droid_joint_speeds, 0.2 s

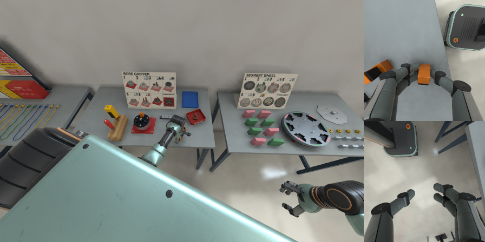R joints -22 61 130 54 -90 34, 317 -361 221, 0 1 -100, 100 0 0, 37, tips 0 -28 145, 12 26 147, -12 26 147. L joints 6 -3 79 -4 -82 4, 458 213 22, 4 0 -100, -100 -5 -4, 17, tips 0 17 145, 12 -16 146, -12 -17 146. Torso joints 930. Base. Camera 117 29 830, 50 24 -83, 43 -90 0

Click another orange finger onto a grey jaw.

[0.00, 0.00, 0.00, 0.00, 0.00, 0.00, 0.71, 0.000, 0.000, 0.000, 0.000, 0.000, 0.000, 0.000, 0.000, 0.000, 0.00, 0.00, 0.00, 0.00, 0.00, 0.00, 0.98, 0.000, 0.000, 0.000, 0.000, 0.000, 0.000, 0.000, 0.000, 0.000, 0.000, 0.000, 0.000, 0.00]
